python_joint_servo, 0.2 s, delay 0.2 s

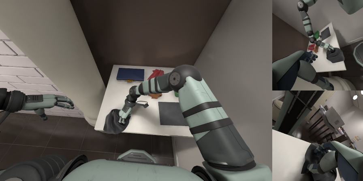R joints 105 -15 27 81 -16 -44 -109, 357 88 33, -3 2 -100, -81 59 4, 38, tips 12 14 105, 20 64 106, 6 65 105, -9 34 55. L joints 103 107 121 137 83 -41 -99, 270 330 284, 1 0 -100, -58 82 -1, 81, tips 13 10 103, 18 -89 104, 3 -90 105, -11 -90 102. Torso joints 789. Base. Head 5 54. Camera 126 9 672, 58 5 -81, 8 -100 0
right.servo_j([1.836, -0.254, 0.479, 1.413, -0.271, -0.773, -1.910])
right.gripper.move(0.038)
right.move_thumb(0.012, 0.014, 0.105)
right.move_index(0.020, 0.064, 0.106)
right.move_middle(0.006, 0.065, 0.105)
right.move_ring(-0.009, 0.034, 0.055)
left.servo_j([1.792, 1.861, 2.109, 2.392, 1.441, -0.722, -1.734])
left.gripper.move(0.081)
left.move_thumb(0.013, 0.010, 0.103)
left.move_index(0.018, -0.089, 0.104)
left.move_middle(0.003, -0.090, 0.105)
left.move_ring(-0.011, -0.090, 0.102)
torso.move(0.789)
base.move(0.000, 0.000, 0.000)
head.move(0.080, 0.949)

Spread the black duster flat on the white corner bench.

right.servo_j([1.792, -0.266, 0.461, 1.377, -0.272, -0.769, -1.921])
right.move_thumb(0.013, 0.014, 0.105)
right.move_ring(-0.009, 0.033, 0.055)
